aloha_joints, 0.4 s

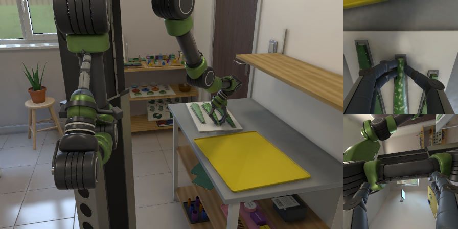R joints 54 -16 127 -2 111 1, 117 -262 1304, -57 81 14, -12 9 -99, 126, tips 0 -75 146, 12 74 147, -12 74 147. L joints 80 26 52 -30 -105 -50, 110 702 831, 0 -1 -100, -86 -51 0, 11, tips 0 15 145, 12 -14 146, -12 -13 146. Torso joints 742. Base. Camera 638 -775 1530, -45 80 -39, 87 49 0
[1.400, 0.455, 0.905, -0.526, -1.827, -0.874, 0.09, 0.000, 0.015, 0.145, 0.012, -0.014, 0.146, -0.012, -0.013, 0.146, 0.947, -0.277, 2.217, -0.033, 1.931, 0.015, 1.00, 0.000, -0.075, 0.146, 0.012, 0.074, 0.147, -0.012, 0.074, 0.147, 0.742, 0.000, 0.000, 0.000]

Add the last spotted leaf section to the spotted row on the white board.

[1.399, 0.443, 0.947, -0.530, -1.854, -0.889, 0.17, 0.000, 0.020, 0.145, 0.012, -0.020, 0.146, -0.012, -0.018, 0.146, 0.947, -0.277, 2.216, -0.033, 1.931, 0.015, 1.00, 0.000, -0.075, 0.146, 0.012, 0.074, 0.147, -0.012, 0.074, 0.147, 0.742, 0.000, 0.000, 0.000]
